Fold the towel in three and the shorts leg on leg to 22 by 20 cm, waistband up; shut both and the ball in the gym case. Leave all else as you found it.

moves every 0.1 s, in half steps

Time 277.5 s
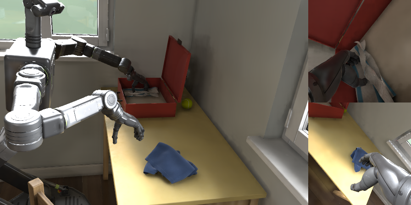C525 R485659512499600500585500553081t515499624i521594626m504595625r488595622l473594607e418610435 L491694713498597526402503479060t515491624i521416625m504416625r487416621l472414610e394623700

L504498474
L505498472
L505498470
L507498471
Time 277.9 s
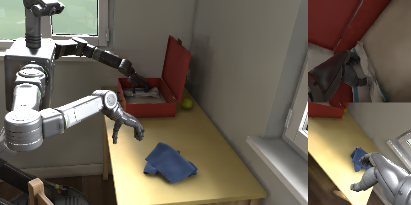C525 R485659512499600500585500553081t515499624i521594626m504595625r488595622l473594607e418610435 L492694708498597526402503479060t515491624i521416625m504416625r487416621l472414610e395623699

L505498470
L505498472
L505498470
L507498471
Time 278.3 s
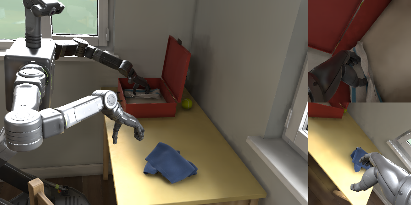C525 R485659512499600500585500553081t515499624i521594626m504595625r488595622l473594607e418610435 L493694703498597526402504479060t515491624i521416625m504416625r487416621l472414610e396624699

L505498470
L505496472
L504496474
L506490475497500501500
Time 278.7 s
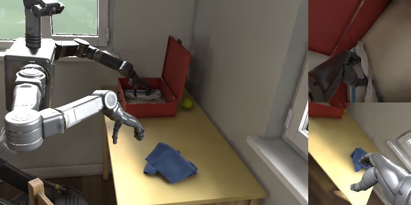C525 R485659512499600500585500553081t515499624i521594626m504595625r488595622l473594607e418610435 L495694697498597526402503479060t515491624i521416625m504416625r487416621l472414610e398625698

L504484474494500500500
L504476482
L501476492494500498500e499482504
L501474498494500498500e494484504
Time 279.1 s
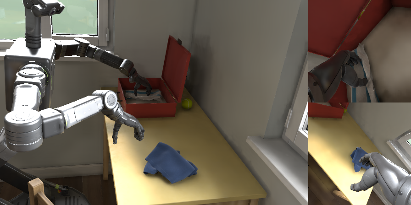C525 R485659512499600500585500553081t515499624i521594626m504595625r488595622l473594607e418610435 L495690693498598522402503479060t515491624i521416625m504416625r487416621l472414610e399623698

L500474500492500499500
L499474502
L501472504494500500500
L500474506
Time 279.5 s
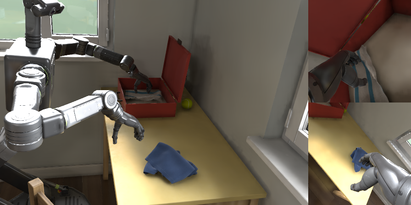C525 R485659512499600500585500553081t515499624i521594626m504595625r488595622l473594607e418609435 L496685694498598518402502479060t515491624i521416625m504416625r487416621l472414610e398621699

L500474506494500500500
L500478506
L500480506496500499500
L501484504
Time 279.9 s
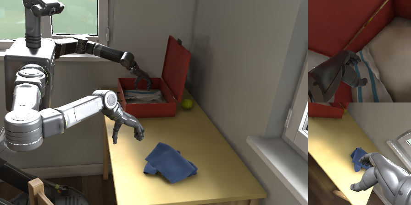C525 R485659512499600500585500553081t515499624i521594626m504595625r488595622l473594607e418609435 L496681695499599515402502479060t515491624i521416625m504416625r487416621l472414610e397620699

L501486504498500499500
L499490502497500501500
L499494502
hold
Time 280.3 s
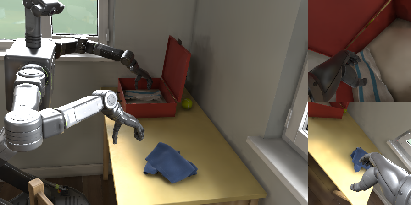C525 R485659512499600500585500553081t515499624i521594626m504595625r488595622l473594607e418609435 L496680695498599514402501479060t515491624i521416625m504416625r487416621l472414610e397619699

hold
hold
L498502508503502499500
L495506515504504499500
L495512523507504498500
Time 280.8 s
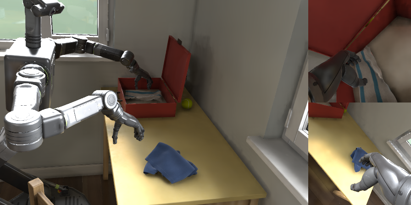C525 R485659512499600500585500553081t515499624i521594626m504595625r488595622l473594607e418609435 L496680697499599516402502481060t515491624i521416625m504416625r487416621l472414610e396619699

L495516528509506499500
L495520530509506499500
L493524529508504501500
L495526523508504501500
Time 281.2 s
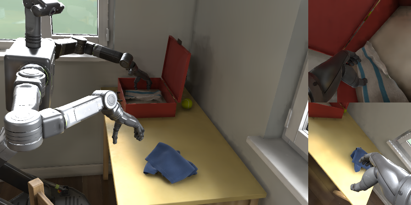C525 R485659512499600500585500553081t515499624i521594626m504595625r488595622l473594607e418609435 L495684703500598521401503484060t515491624i521416625m504416625r487416621l472414610e395621700

L496528520506504500500
L495530517506504500500
L495530515
L496524511504500501500
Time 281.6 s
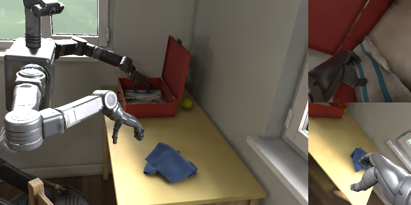C525 R485659512499600500585500553081t515499624i521594626m504595625r488595622l473594607e418609435 L494691707500597525401504487060t515491624i521416625m504416625r487416621l472414610e395623699

L498520508
L499510504
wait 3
L498498499
L498500499
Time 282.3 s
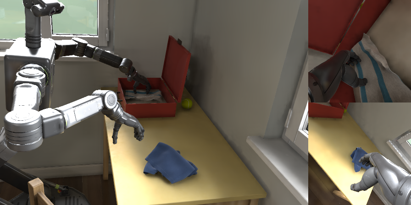C525 R485659512499600500585500553081t515499624i521594626m504595625r488595622l473594607e418609435 L494693708500597526401503486060t515491624i521416625m504416625r487416621l472414610e395624699

hold
L500502500
hold
L500502500
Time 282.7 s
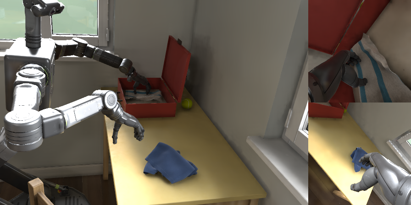C525 R485659512499600500585500553081t515499624i521594626m504595625r488595622l473594607e418609435 L494694708500597526401503486060t515491624i521416625m504416625r487416621l472414610e395624699

hold
L498502499
hold
hold
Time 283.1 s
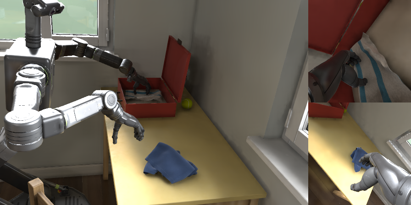C525 R485659512499600500585500553081t515499624i521594626m504595625r488595622l473594607e418609435 L494694708500597526401503486060t515491624i521416625m504416625r487416621l472414610e396624699

L499500502
L495502509
L494502513500496500500
L493502517
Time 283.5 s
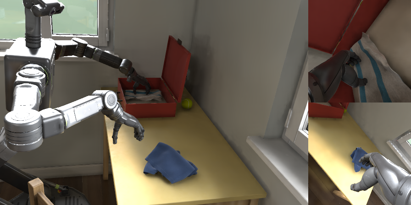C525 R485659512499600500585500553081t515499624i521594626m504595625r488595622l473594607e418609435 L493695709499597526401503486060t515491624i521416625m504416625r487416621l472414610e395624699

L493502517500494500500
L492502518
L492502518500496500500
L492502518500496500500
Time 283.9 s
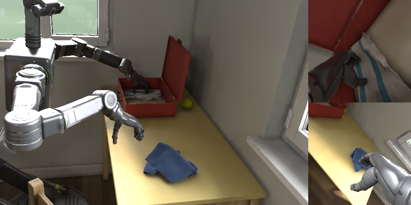C525 R485659512499600500585500553081t515499624i521594626m504595625r488595622l473594607e418609435 L492695712499597526402503483060t515491624i521416625m504416625r487416621l472414610e395624699

L492500518500494500500
L492502518500494500500
L493502515
hold
